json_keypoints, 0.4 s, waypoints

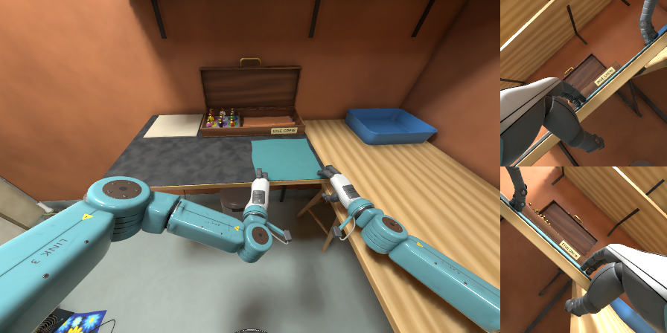R 556 -278 -17, 71 10 -70, 69 11 72, 63, tips 15 8 124, 21 85 125, 5 86 125. L 553 -62 -21, 71 -9 -69, -69 8 -72, 74, tips 15 -2 124, 22 -91 125, 5 -91 125. Base. Head -3 43. Camera 185 -4 426, 73 -4 -68, -5 -100 0
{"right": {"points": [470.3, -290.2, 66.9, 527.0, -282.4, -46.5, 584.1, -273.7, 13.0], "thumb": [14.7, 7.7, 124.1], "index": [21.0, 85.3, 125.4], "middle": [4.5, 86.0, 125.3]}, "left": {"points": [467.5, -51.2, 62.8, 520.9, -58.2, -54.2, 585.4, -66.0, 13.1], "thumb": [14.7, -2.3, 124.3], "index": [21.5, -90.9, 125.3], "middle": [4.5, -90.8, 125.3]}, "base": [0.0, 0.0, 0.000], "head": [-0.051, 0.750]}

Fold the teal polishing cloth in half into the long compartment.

{"right": {"points": [466.1, -290.1, 61.2, 525.7, -281.3, -48.0, 573.7, -274.2, 0.2], "thumb": [14.8, 7.8, 124.2], "index": [20.8, 76.2, 124.9], "middle": [4.5, 74.0, 124.3]}, "left": {"points": [461.8, -51.2, 58.0, 518.2, -58.5, -54.8, 573.6, -65.7, 1.0], "thumb": [14.8, -2.4, 124.3], "index": [21.3, -81.6, 126.0], "middle": [5.0, -81.6, 124.5]}, "head": [-0.051, 0.747]}
